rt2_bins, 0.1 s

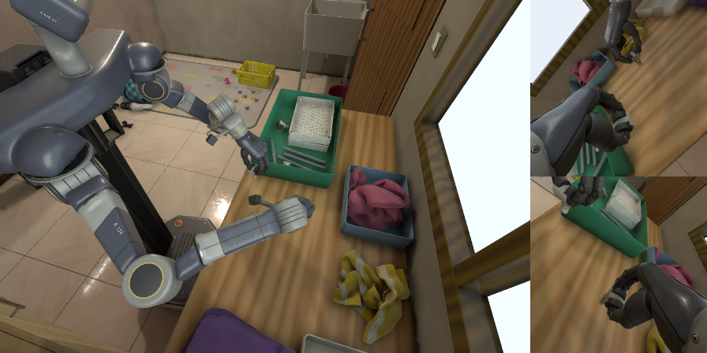R 591 -108 109, 0 0 -100, 31 95 0, 28, tips 15 24 124, 24 67 126, 6 67 125, -10 42 56, -22 42 51. L 446 58 149, 3 2 -100, -93 37 -2, 28, tips 14 -24 124, 24 -66 126, 6 -67 125, -10 -42 56, -22 -42 51. Base. Camera 547 -509 788, -7 64 -76, 99 12 1

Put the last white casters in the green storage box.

0 122 145 133 128 128 128 221 128 128 128 128 128 128 128 128 128 128 128 128 128 128 128 132 147 132 128 127 114 221 128 128 128 128 128 128 128 128 128 128 128 128 128 128 128 128 128 128
